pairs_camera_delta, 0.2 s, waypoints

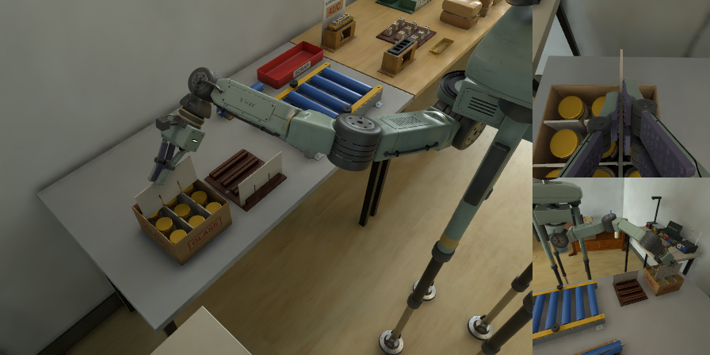R -255 -1 953, -48 87 13, -73 -48 48, 2. Base. Camera 880, -4 -67 -74

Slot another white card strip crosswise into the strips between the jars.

position x=+1 y=+2 z=+4 rotation rx=-1.1 ry=-0.6 rz=+0.6 grip=-2 | base forward=+0 left=+0 turn_left=+0.0
